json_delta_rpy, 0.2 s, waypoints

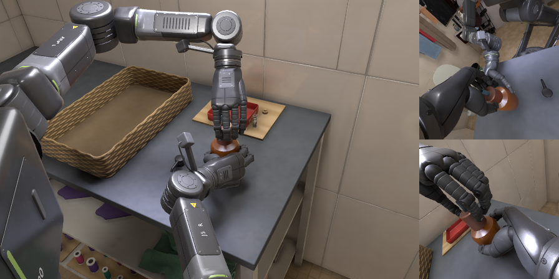R 420 318 893, 15 90 -41, 99 -16 0, 64, tips 16 8 124, 24 87 125, 6 88 125, -10 43 56, -22 42 51. L 419 320 971, 0 0 -100, 30 95 0, 46, tips 15 -16 124, 21 -77 125, 4 -77 126, -12 -78 122, -28 -79 109. Base. Camera 261 -326 1472, 15 77 -63, 97 -24 -7

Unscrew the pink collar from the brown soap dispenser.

{"right": {"position": {"x": 1.2, "y": -0.5, "z": -4.4}, "rotation": {"roll": -0.2, "pitch": 0.3, "yaw": -0.2}, "grip": 0.51, "thumb": {"thumb_x": 1.6, "thumb_y": 48.4, "thumb_z": -13.1}, "index": {"index_x": -2.5, "index_y": -25.2, "index_z": -3.1}, "middle": {"middle_x": -1.0, "middle_y": -25.1, "middle_z": -5.0}, "ring": {"ring_x": -0.2, "ring_y": 0.2, "ring_z": -0.4}, "little": {"little_x": 0.6, "little_y": -0.8, "little_z": -0.3}}, "left": {"position": {"x": 0.3, "y": 0.1, "z": -0.2}, "rotation": {"roll": -0.1, "pitch": 0.0, "yaw": 1.0}, "grip": 0.46, "thumb": {"thumb_x": 0.0, "thumb_y": -2.0, "thumb_z": 0.0}, "index": {"index_x": 0.0, "index_y": 1.0, "index_z": 0.0}, "middle": {"middle_x": 0.0, "middle_y": 2.0, "middle_z": 0.0}, "ring": {"ring_x": 0.0, "ring_y": 0.7, "ring_z": 0.0}, "little": {"little_x": 0.0, "little_y": 3.0, "little_z": 0.0}}}
